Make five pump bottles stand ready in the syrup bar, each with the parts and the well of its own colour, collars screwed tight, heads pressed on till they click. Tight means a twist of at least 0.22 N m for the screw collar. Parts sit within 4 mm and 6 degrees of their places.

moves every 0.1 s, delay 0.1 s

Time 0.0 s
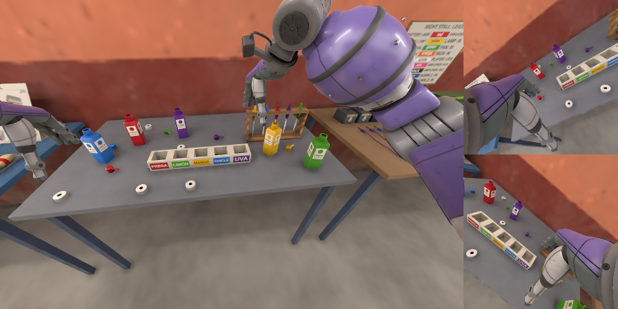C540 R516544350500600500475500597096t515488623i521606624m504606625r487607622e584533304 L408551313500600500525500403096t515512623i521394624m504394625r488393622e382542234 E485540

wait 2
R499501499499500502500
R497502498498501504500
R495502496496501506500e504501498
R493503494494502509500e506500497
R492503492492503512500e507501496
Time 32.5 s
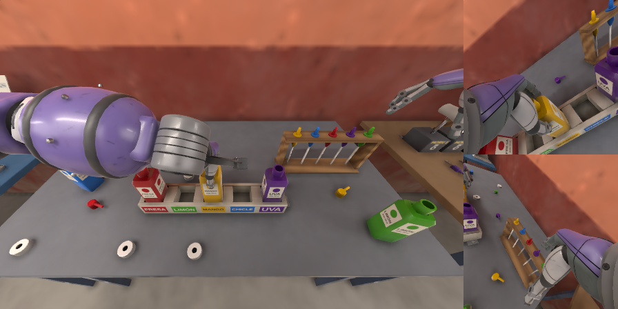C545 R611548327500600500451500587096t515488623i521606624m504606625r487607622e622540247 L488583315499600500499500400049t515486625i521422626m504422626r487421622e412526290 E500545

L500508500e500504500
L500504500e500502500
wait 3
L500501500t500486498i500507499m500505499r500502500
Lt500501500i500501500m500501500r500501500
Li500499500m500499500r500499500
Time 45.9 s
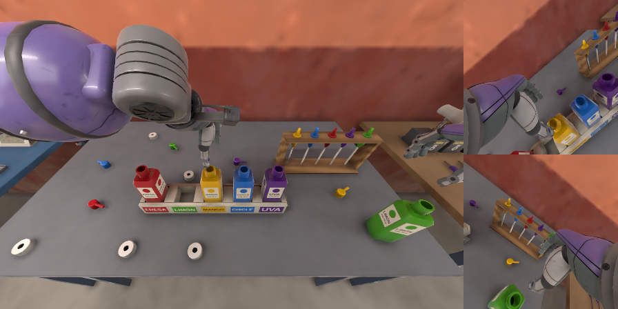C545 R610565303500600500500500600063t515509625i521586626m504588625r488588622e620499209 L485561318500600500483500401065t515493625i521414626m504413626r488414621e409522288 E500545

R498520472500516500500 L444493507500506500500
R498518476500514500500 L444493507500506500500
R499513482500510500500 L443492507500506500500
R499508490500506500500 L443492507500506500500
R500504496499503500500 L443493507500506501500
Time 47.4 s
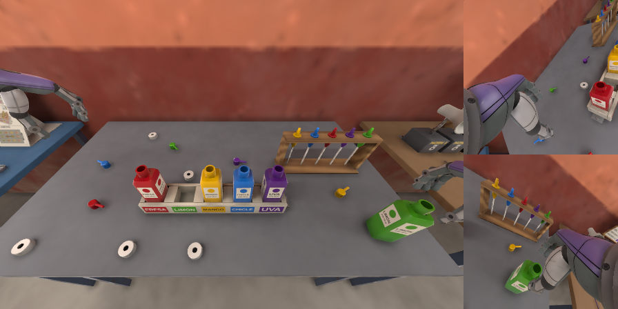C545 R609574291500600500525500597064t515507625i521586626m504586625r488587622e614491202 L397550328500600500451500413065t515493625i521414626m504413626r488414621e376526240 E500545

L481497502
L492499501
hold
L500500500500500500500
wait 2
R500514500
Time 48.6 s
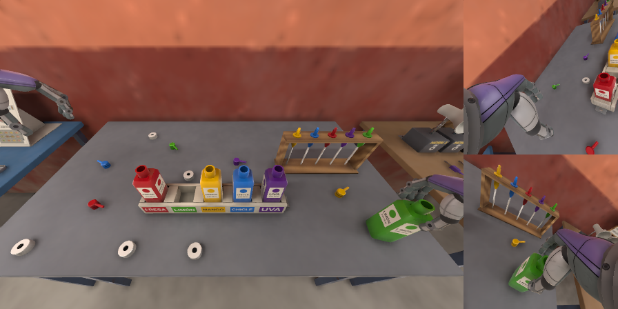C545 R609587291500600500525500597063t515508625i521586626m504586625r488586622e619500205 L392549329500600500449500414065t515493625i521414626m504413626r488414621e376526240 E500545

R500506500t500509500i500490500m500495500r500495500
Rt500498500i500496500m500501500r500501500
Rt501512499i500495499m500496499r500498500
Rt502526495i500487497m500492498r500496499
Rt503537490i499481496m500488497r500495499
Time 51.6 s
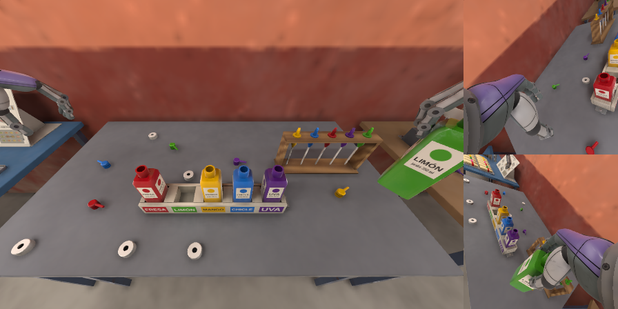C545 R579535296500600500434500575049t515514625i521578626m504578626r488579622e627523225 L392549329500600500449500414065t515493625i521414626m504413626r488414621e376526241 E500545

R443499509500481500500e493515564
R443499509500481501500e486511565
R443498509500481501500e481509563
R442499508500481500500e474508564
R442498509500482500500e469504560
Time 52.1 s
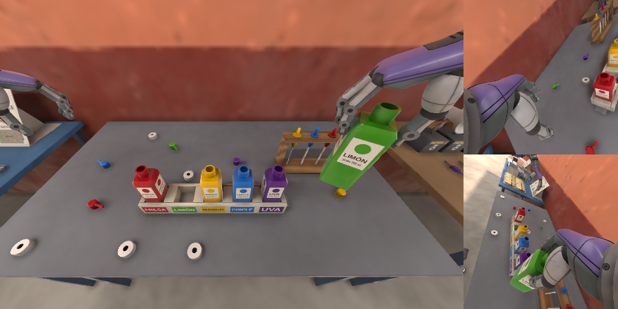C545 R549535300500600500412500548049t515514625i521578626m504578626r488579622e619529258 L392549329500600500449500414065t515493625i521414626m504413626r488414621e376526240 E500545

R442499509500485500500e466500554 L500500500
R443499508500490501500
R443498508500494501500
R443498508501495501500
R443498509501495500500
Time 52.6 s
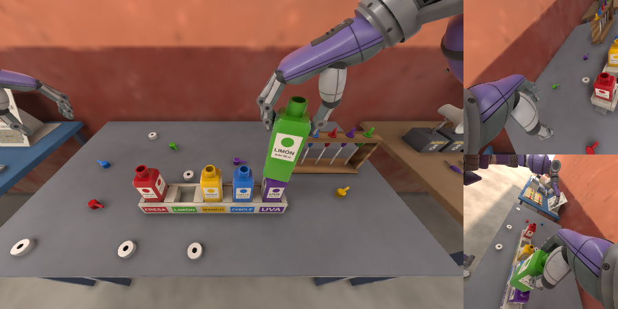C545 R522535304500600499404501530049t515514625i521578626m504578626r488579622e603528279 L392549329500600500449500414065t515493625i521414626m504413626r488414621e376526240 E500545

R443499509500495500500t501528494r500496499
R442499509500495501500e455491526
R443499509501495501500
R444502509501495501500
R444508508501494501500
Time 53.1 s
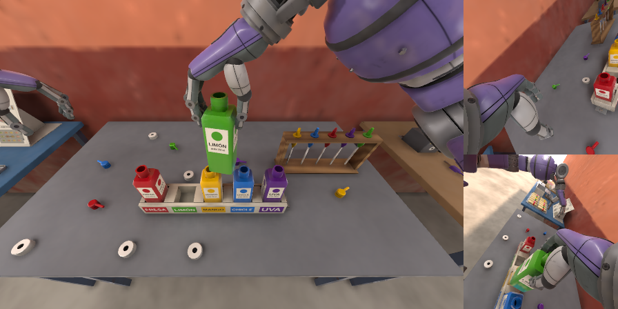C545 R492536309501600499402501520049t515514625i521578626m504578626r487579621e579525295 L392549329500600500449500414065t515493625i521414626m504413626r488414621e376526240 E500545

R449518508501493501500
R455530508500493501500
R467541506500494501500
R477550504501495501500
R488553503501495501500e496528499
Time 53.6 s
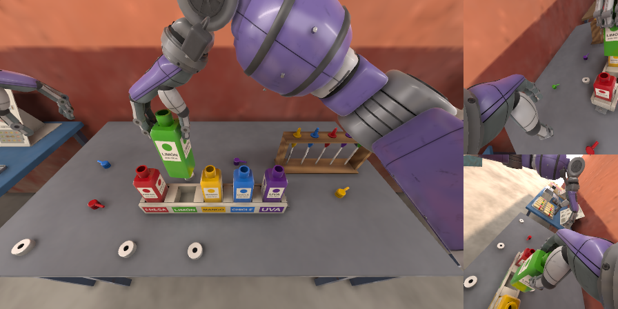C545 R467548313501600499400501508049t515514625i521578626m504578626r487579621e558530301 L392549329500600500449500414065t515493625i521414626m504413626r488414621e376526240 E500545

R495552502500496501500
R500542502500497501500
R501531500500497500500
R501518500
hold
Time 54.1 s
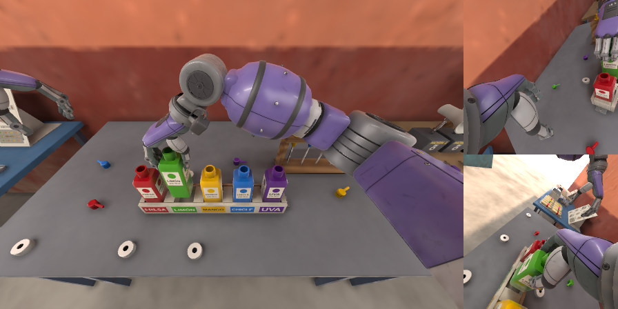C545 R464572313500600499400500501049t515514625i521578626m504578626r487579621e557543299 L392549329500600500449500414065t515493625i521414626m504413626r488414621e376526240 E500545

hold
hold
hold
R500501499
R499505499501499500500
R499508499
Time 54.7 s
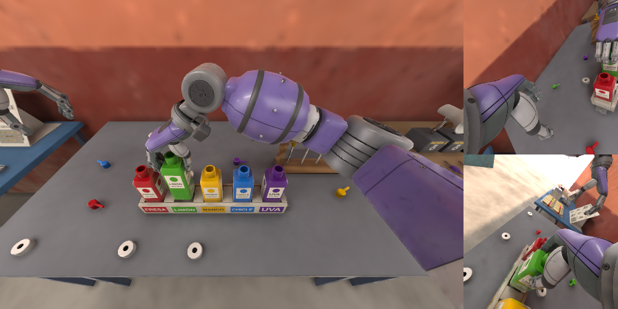C545 R464574313500600499400500501049t515514625i521578626m504578626r487579621e557545299 L392549329500600500449500414065t515493625i521414626m504413626r488414621e376526240 E500545

R500509499
R500513499
R500516500
R500518500
R500516500
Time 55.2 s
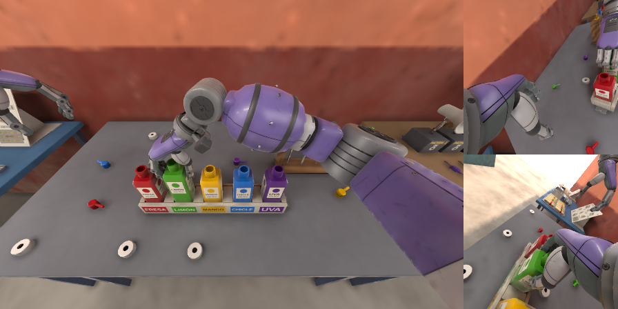C545 R464582313500600500400500500049t515514625i521578626m504578626r487579621e558550298 L392549329500600500449500414065t515493625i521414626m504413626r488414621e376526240 E500545

R501512500
R501508500
R500504500
hold
hold
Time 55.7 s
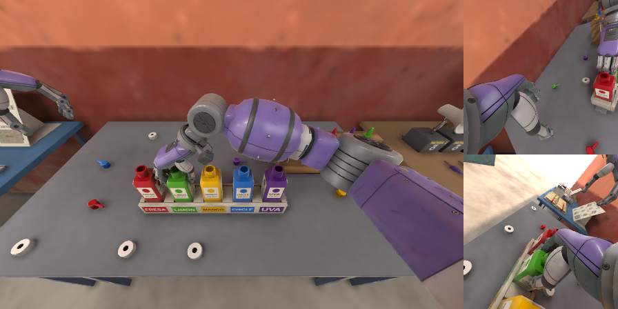C545 R464587313500600500400500500049t515514625i521578626m504578626r487579621e558552297 L392549329500600500449500414065t515493625i521414626m504413626r488414621e376526240 E500545

hold
R500500499t501514498i499493499m500495499r500498500
Rt499500500i500499500m500499500r500499500
Rt500499500i500501500m500501500r500501500
R500500500t500499500i500502500m500502500r500502500
Rt500499500i500502500m500503500r500503500
Rt500498500i500503500m500503500r500503500
R500493500t500494500i500506500m500506500r500507500
R500479500t500496500r500505500
R500464500e499478506
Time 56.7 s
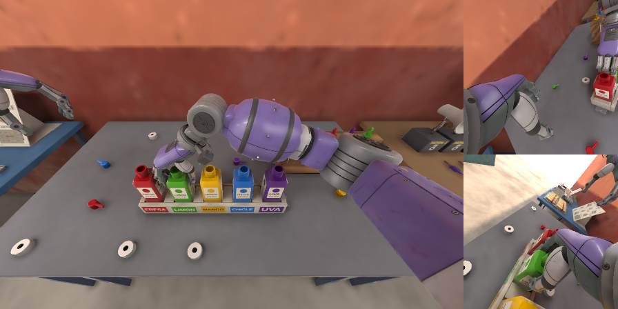C545 R464585313500600500400500500062t515507625i521584626m504585626r487585622e558550298 L392549329500600500449500414065t515493625i521414626m504413626r488414621e376526241 E500545

R500453500e497472507
R500448500t500501500e496471506
R500450500e494472505
R500459500e494475504
R500471500
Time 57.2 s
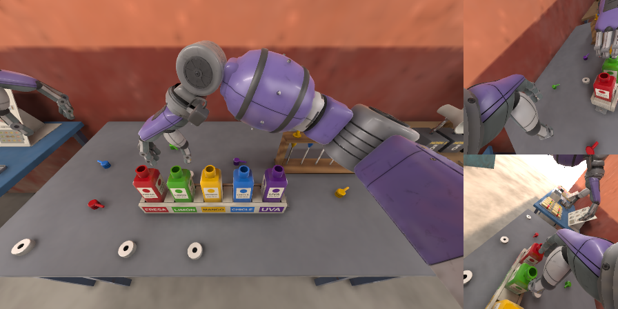C545 R464563313500600500400500500064t515507625i521586626m504586626r487586621e556539300 L392549329500600500449500414065t515493625i521414626m504413626r488414621e376526241 E500545

R500483500
R500493500
hold
hold
Rt500499500i500501500m500499499
R500500500t500495500i498506500m500488496r500494499
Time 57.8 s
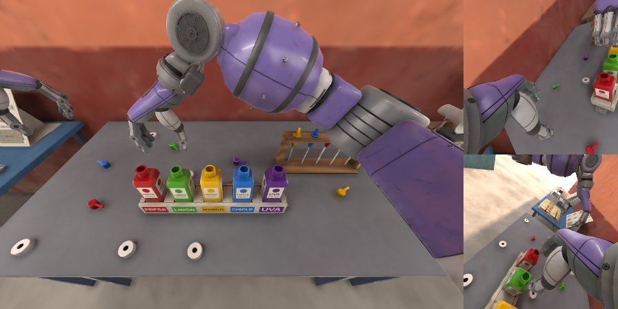C545 R464555313500600500400500500064t515507625i521586626m504586626r487586621e555533301 L392549329500600500449500414065t515493625i521414626m504413626r488414621e376526241 E500545

Rt500488500i496513500m501469482r501473490
Rt500484499i495514499m501463464r502456466
Rt500486498i496512498m501473461r502463451
Ri498507498m501488472r502483458
hold
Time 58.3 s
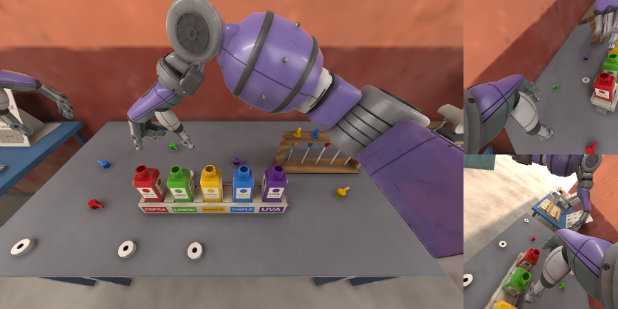C545 R464555313500600500400500500070t515490624i516604624m505546585r489540579e555533301 L392549329500600500449500414065t515493625i521414626m504413626r488414621e376526241 E500545

Rm501498493
Rm500500495r500500498
R505498503500502500500t500510501i499495501
R515496507500505500500t500516502i499489502
R529496513500508501500t500515501i500489501
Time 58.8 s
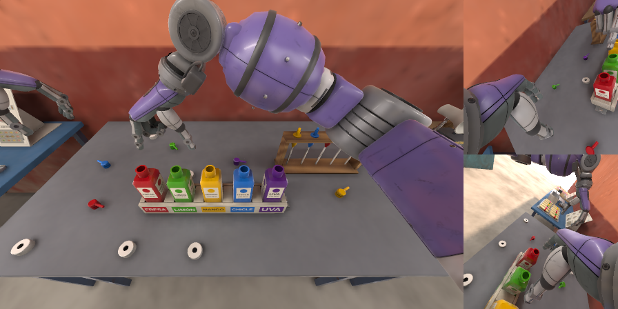C545 R465554314500600500400500502064t515494624i515602625m506544574r490540566e555533301 L392549329500600500449500414065t515493625i521414626m504413626r488414621e376526241 E500545

R541500518500510501500t500512500i500488500
R548504522499512500500t500511500i500489500
R552506524499513499500t500513500i500488500
R551506523500512499500t500512500i500488500e540502486
R552506523500512500500t500510500i500488500e539502484
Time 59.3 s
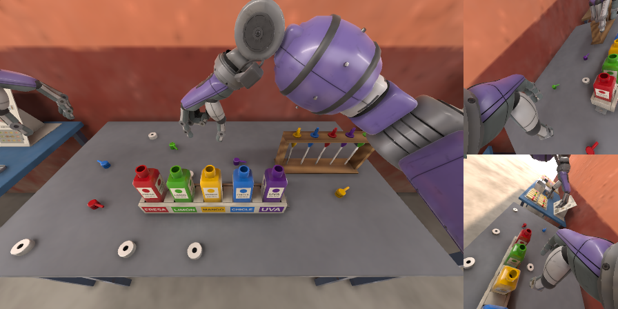C545 R488555324500600500402500521033t515515625i515582625m506544574r490540566e573536297 L392549329500600500449500414065t515493625i521414626m504413626r488414621e376526240 E500545

R550505522500512500500t500508500i500488500e535502483
R551506523500512500500t500509500i500488500
R551505523500512499500t500501499i500496499
R551506523500512499500t501513496i502486496m500500498r500501498
R550505523500512500500t500503500i500496500m500500501r500501500
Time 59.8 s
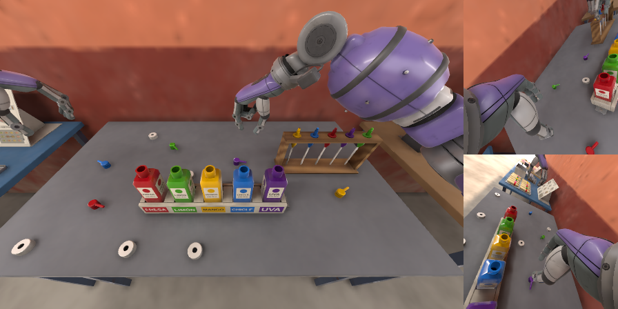C545 R515558336500600500409500542015t515526624i515567625m506544574r490540566e591538288 L392549329500600500449500414065t515493625i521414626m504413626r488414621e376526240 E500545

R552506523500513500500t500501501i499500501m500500501
R550505523500512500500t500496501i499504501r500500501
R550505523500512499500t501513496i502488496m500500498r500500498e517498485
R549505522500512499500t500501500i500499500m501500500r500499500e514496488
R545505520500511499500t500505499i500496499m500500499r500499500e511497490
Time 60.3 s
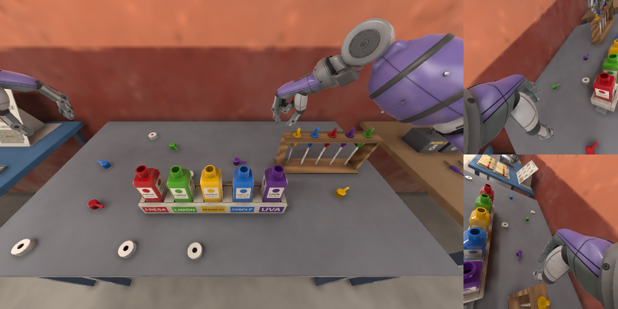C545 R541561348499600500421500561001t515535622i516558623m506543573r490541565e602538279 L392549329500600500449500414065t515493625i521414626m504413626r488414621e376526240 E500545

R538504517500509500500t501510497i501491497m500500497r500500498
R527503512501507500500t500496501i499504501m500500501r500500501
R516502508m500500502r500500501
R507501503500502499500
hold
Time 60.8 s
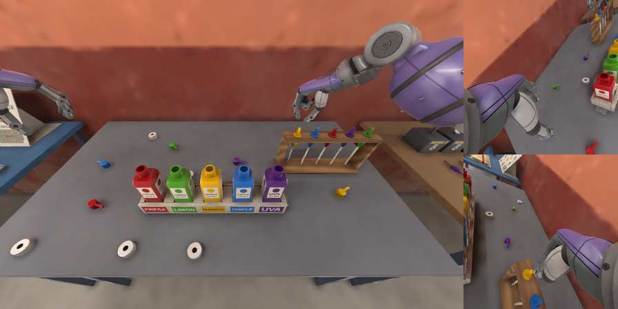C545 R557563354500600500429500571007t515531624i515563625m506544574r490540566e606537276 L392549329500600500449500414065t515493625i521414626m504413626r488414621e376526241 E500545

hold
hold
R500510500
R501520500
R501526500
